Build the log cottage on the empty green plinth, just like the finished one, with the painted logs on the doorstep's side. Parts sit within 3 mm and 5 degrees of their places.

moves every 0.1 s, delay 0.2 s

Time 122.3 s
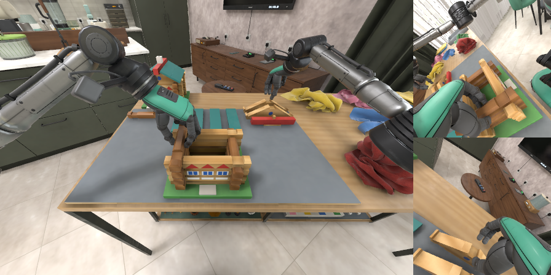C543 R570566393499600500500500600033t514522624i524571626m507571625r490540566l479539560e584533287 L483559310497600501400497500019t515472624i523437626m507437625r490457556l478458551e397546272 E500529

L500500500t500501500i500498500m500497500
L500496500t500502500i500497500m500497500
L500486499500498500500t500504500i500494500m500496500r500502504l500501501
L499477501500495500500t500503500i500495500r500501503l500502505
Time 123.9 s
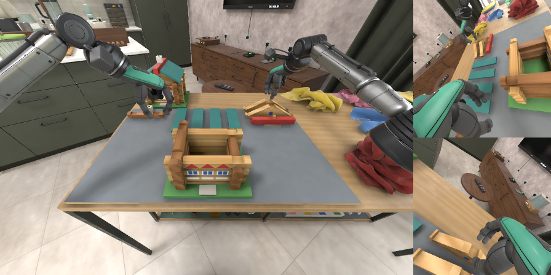C543 R570566393499600500500500600033t514522624i524571626m507571625r490540566l479539560e584533287 L462555338498600499421498439032t515477624i524429626m507430625r490460566l478460559e392541269 E500529

L474512534500479500500
L474511534501479500500
L474512534501479500500
L475512534501480500500
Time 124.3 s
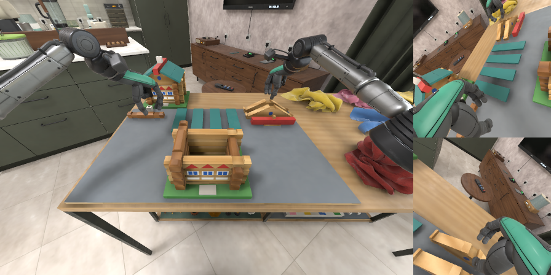C543 R570566393499600500500500600033t514522624i524571626m507571625r490540566l479539560e584533287 L450561354499600498445498417032t515477624i524429626m507430625r490460566l478460559e393542270 E500529

L475512534501480500500
L475513534501479500500
L476516533501479500500
L478519529501480500500
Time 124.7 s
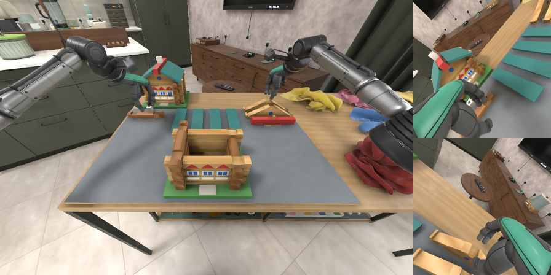C543 R570566393499600500500500600033t514522624i524571626m507571625r490540566l479539560e584533287 L440566368501600499471499404032t515477624i524429626m507430625r490460566l478460559e397542273 E500529

L484521521501483501500
L491520513500487501500
L497513506500493500500
hold
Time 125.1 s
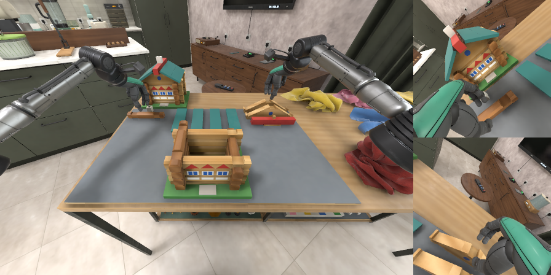C543 R570566393499600500500500600033t514522624i524571626m507571625r490540566l479539560e584533287 L432574379501600499496499400032t515477624i524429626m507430625r490460566l478460559e402544277 E500529

L501500499501500500500
hold
hold
hold
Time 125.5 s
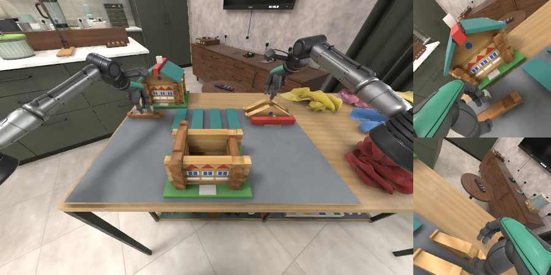C543 R570566393499600500500500600033t514522624i524571626m507571625r490540566l479539560e584533287 L431576380501600499500499400032t515477624i524429626m507430625r490460566l478460559e402544277 E500529

L500507500
L500515501e499502499
L500519500
L500515500
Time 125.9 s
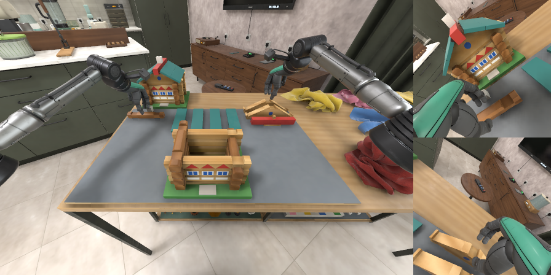C543 R570566393499600500500500600033t514522624i524571626m507571625r490540566l479539560e584533287 L431579380501600499500499400032t515477624i524429626m507430625r490460566l478460559e402545277 E500529

L500509500
hold
hold
hold
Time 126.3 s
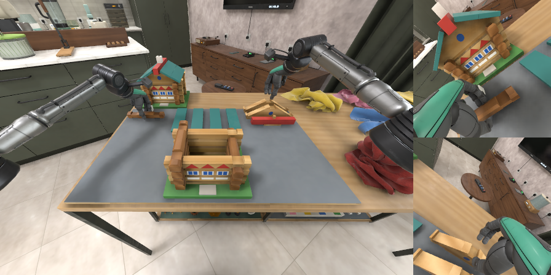C543 R570566393499600500500500600033t514522624i524571626m507571625r490540566l479539560e584533287 L431583380501600499500499400032t515477624i524429626m507430625r490460566l478460559e402546276 E500529

L500500499t500495500i500506500m500504500
hold
L500501500i500506500m500504500
Lt500496500i500501499m500504500
Lt500499500m500504500
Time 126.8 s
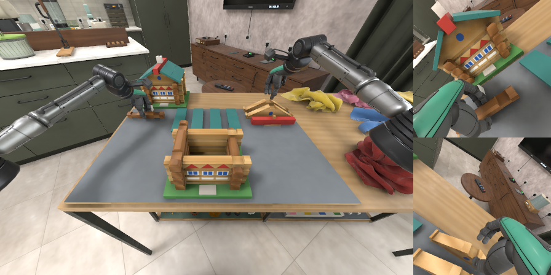C543 R570566393499600500500500600033t514522624i524571626m507571625r490540566l479539560e584533287 L431583380501600499500499400023t515472624i524435626m507433625r490460566l478460559e402546276 E500529

L500499499t500495499i500504499m500501500
L500498499t501483495i499510498m499506497r500499498l501500498
L500496499t503473490i498515496m499511495r500500497
L500487499500501500500t503472489i498515495m499512494r500500497l501500497
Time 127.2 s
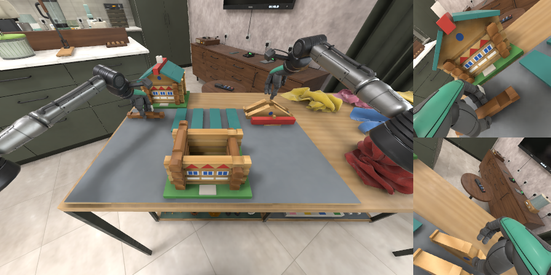C543 R570566393499600500500500600033t514522624i524571626m507571625r490540566l479539560e584533287 L431583380501600499500499400020t515471624i524436625m507435625r490460566l479460559e402546276 E500529

L501476498500504500500t503474490m499512495r500500497
L505463496500509500500t503476491r500500497l500500498
L511456492500515500500t503477492i498514496m500511496r500500497l500500498
L518452486500518500500t503479492i498513496m500510496r500500497l500500498
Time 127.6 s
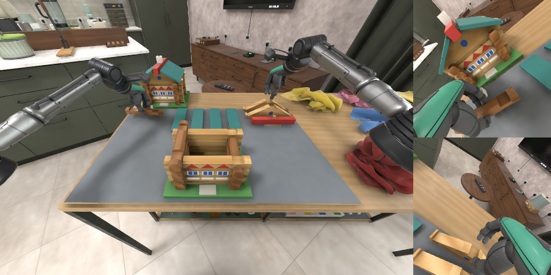C543 R570566393499600500500500600033t514522624i524571626m507571625r490540566l479539560e584533287 L432577379501600499497499400018t515469624i524437625m506436624r490460562l479460556e402545276 E500529

L525455480500519500500t503480493i498512496r500500497l500499498
L531461475500520500500t502482494i498511497m499508497l500499498
L536468471500520500500t502483495i498510497r500499498l500499498e497491498
L540476468500520500500t502484495m500507497l500499498e497493498
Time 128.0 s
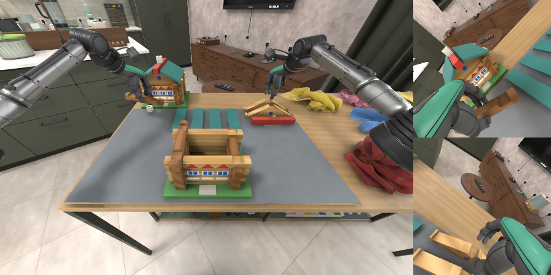C543 R570566393499600500500500600033t514522624i524571626m507571625r490540566l479539560e584533287 L441557372500600500469500405018t515470624i524437625m506436625r491460558l479459553e401539277 E500529

L542481467500520500500
L543487466499520500500t502485496i498509497m500506498r499499499
L544490465499520499500
L545494464499520499500t502484495i498510497m499507498r499499499
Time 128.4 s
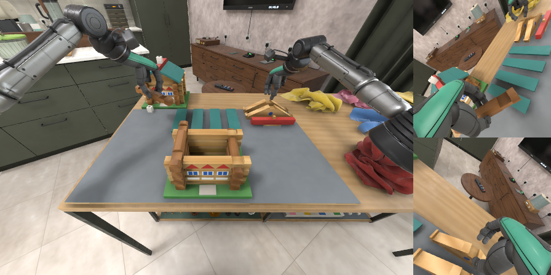C543 R570567393499600500500500600033t514522624i524571626m507571625r490540566l479539560e583533287 L455550361500600500447500415019t515470624i524437625m507436625r491459557l478459551e400537276 E500529

L545496464499520499500
L544498465499519500500
L544499465500519500500t503484495r500498499e510501507
L544500465500520500500e511501507
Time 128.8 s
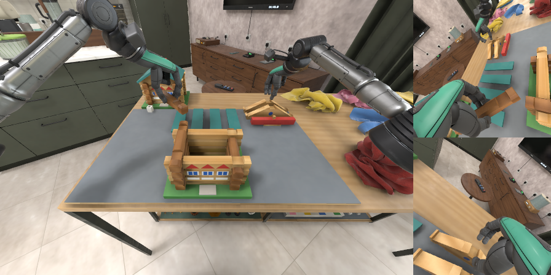C543 R570567393499600500500500600033t514522624i524571626m507571625r490540566l479539560e584533287 L475548345500600500423500436019t515470624i523437625m506436625r490458556l478458551e403539278 E500529

L544499464500520499500
L544499464499520499500
L544500465499519500500
L544500465499519500500
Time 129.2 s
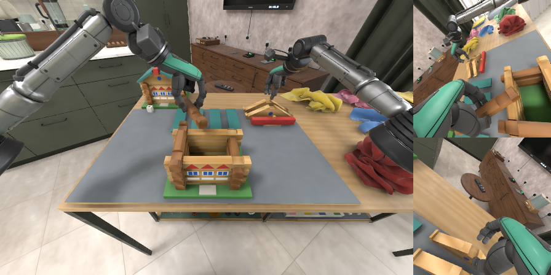C543 R570566393499600500500500600033t514522624i524571626m507571625r490540566l479539560e583533287 L493548330500600500409500459019t515470624i523437625m506436625r490457556l478458551e409539282 E500529

L544501465500519500500t501485495m500505497
L541504466500519500500
L536509471500517500500
L525513480500513499500t502483495m500506498
